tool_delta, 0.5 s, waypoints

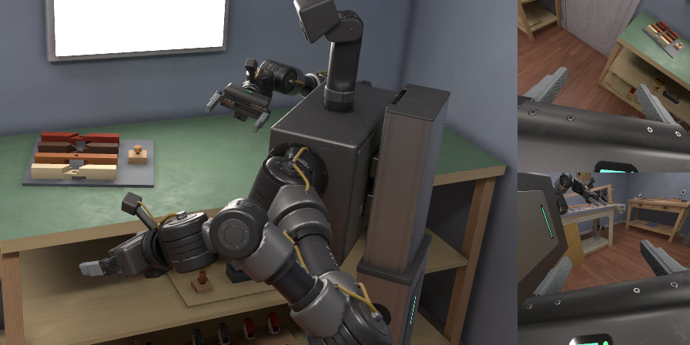R -7 703 1770, -29 7 -95, -94 -22 27, 110. L -183 712 1150, -62 50 61, 65 -10 75, 110. Base. Camera 983, 3 43 90, 100 -8 0

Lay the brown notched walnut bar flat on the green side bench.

R500500499 L500501501 B511501555
